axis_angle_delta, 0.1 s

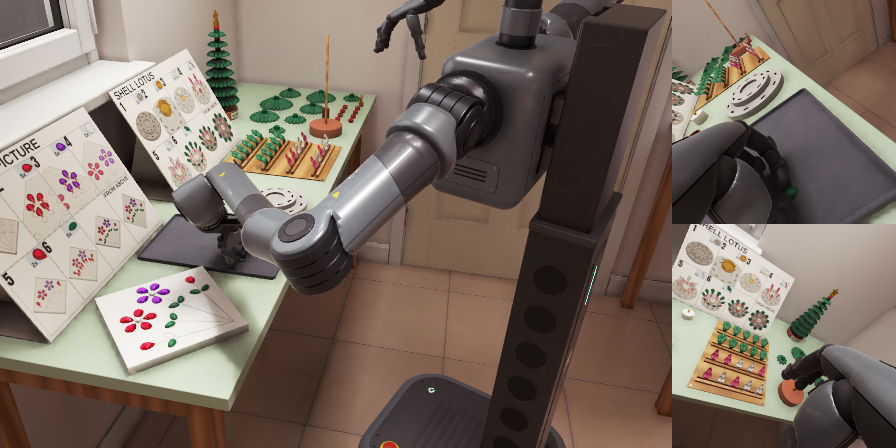R 419 -298 1096, 0 1 -100, 100 0 0, 96, tips 17 -13 122, 29 106 123, 6 107 125, -18 107 121. L 468 266 763, -7 -3 -100, -38 92 0, 0, tips 17 -33 107, 25 -55 109, 6 -44 71, -13 -40 64. Camera -251 1021 1455, 46 -73 -50, -83 -55 3

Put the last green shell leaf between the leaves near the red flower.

right position: 0.0 0.0 0.0; thumb: 0.0 0.0 0.0
left position: 0.1 -0.1 -0.1; rotation: 0.00 0.00 1.00 7.0; gripper: 0.1; thumb: 0.0 -0.2 0.0; index: 0.0 0.2 -0.1; middle: 0.0 0.0 0.0; ring: 0.0 0.0 0.0
